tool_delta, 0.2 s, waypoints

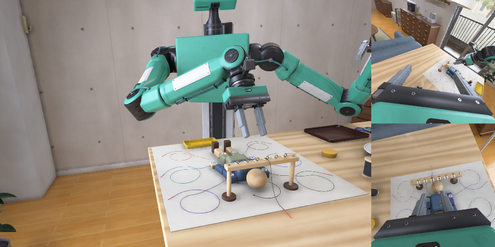R 167 188 568, 12 83 -54, -98 0 -21, 36. L 527 21 632, -65 40 -65, -74 -12 67, 110. Base. Camera 320, -1 27 96, 100 4 0

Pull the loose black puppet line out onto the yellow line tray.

R499501515500500500490 L500500500 B500500500
